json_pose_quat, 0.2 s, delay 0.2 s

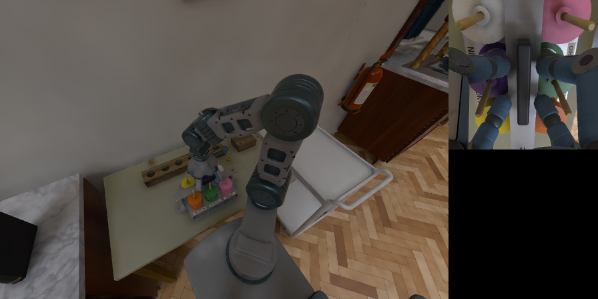R 367 8 131, -3 -1 -100, -70 71 1, 45, tips 0 -33 157, 32 0 157, 0 31 157, -33 0 157. Base. Camera 8 125 754, 57 -32 -76, -49 -87 0
{"arm": {"position": [0.367, 0.008, 0.131], "rotation": [0.016, 0.380, -0.925, -0.001], "gripper": 0.045, "thumb": [0.000, -0.033, 0.157], "index": [0.032, 0.000, 0.157], "middle": [0.000, 0.031, 0.157], "ring": [-0.033, 0.000, 0.157]}, "base": [0.000, 0.000, 0.000]}

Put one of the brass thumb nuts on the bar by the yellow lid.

{"arm": {"position": [0.367, 0.007, 0.180], "rotation": [0.015, 0.382, -0.924, -0.001], "gripper": 0.031, "thumb": [0.000, -0.026, 0.156], "index": [0.024, 0.000, 0.156], "middle": [0.000, 0.024, 0.156], "ring": [-0.025, 0.000, 0.156]}}
